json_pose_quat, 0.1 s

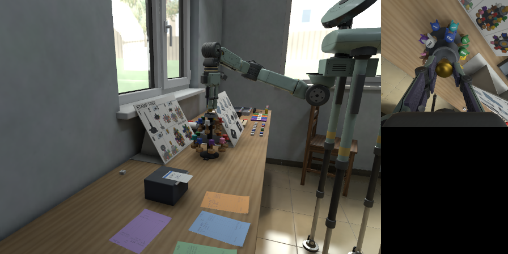R 719 282 258, 0 0 -100, 70 -71 0, 30. Base. Camera 437 1355 436, 32 -91 -25, -94 -34 0
{"arm": {"position": [0.719, 0.282, 0.258], "rotation": [0.001, 0.925, 0.381, -0.001], "gripper": 0.030}, "base": [0.000, 0.000, 0.000]}

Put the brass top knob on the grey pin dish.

{"arm": {"position": [0.719, 0.282, 0.252], "gripper": 0.000}}
